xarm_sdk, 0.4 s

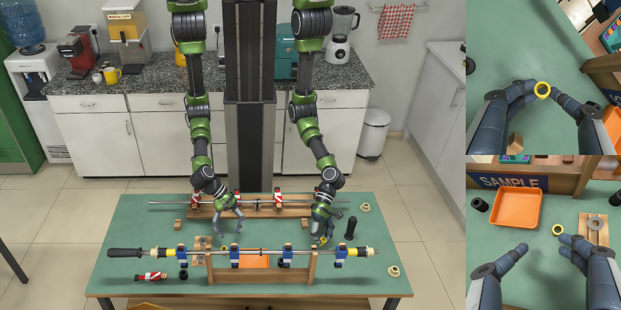R 510 -86 925, 54 13 -83, 21 -98 -2, 47, tips 0 -32 145, 12 31 146, -12 31 146. L 539 260 913, 42 4 -91, 62 -74 25, 17, tips 0 16 145, 12 -18 147, -12 -17 147. Base. Camera 1413 -15 2022, -78 -4 -62, -2 100 -3
right.set_servo_cartesian([509.8, -86.0, 924.8, -178.9, -33.7, 11.5])
right.set_gripper_position(314)
right.move_thumb(0.0, -32.4, 144.9)
right.move_index(11.5, 31.2, 146.2)
right.move_middle(-11.5, 31.5, 146.3)
left.set_servo_cartesian([539.0, 259.6, 913.0, 164.3, -19.9, 45.4])
left.set_gripper_position(112)
left.move_thumb(0.0, 16.0, 145.1)
left.move_index(11.5, -18.2, 146.9)
left.move_middle(-11.5, -17.3, 146.7)
base.move(0.0, 0.0, 0.0)

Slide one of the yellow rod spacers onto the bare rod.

right.set_servo_cartesian([539.0, -112.3, 900.7, -180.2, -44.7, 15.7])
right.set_gripper_position(318)
right.move_thumb(0.0, -33.1, 144.9)
right.move_index(11.5, 31.3, 146.1)
right.move_middle(-11.5, 31.6, 146.2)
left.set_servo_cartesian([451.4, 328.2, 942.8, 160.9, 11.7, 55.4])
left.set_gripper_position(7)
left.move_thumb(0.0, 6.5, 141.1)
left.move_index(11.5, -8.8, 143.7)
left.move_middle(-11.5, -9.8, 144.3)
base.move(0.0, 0.1, 0.0)
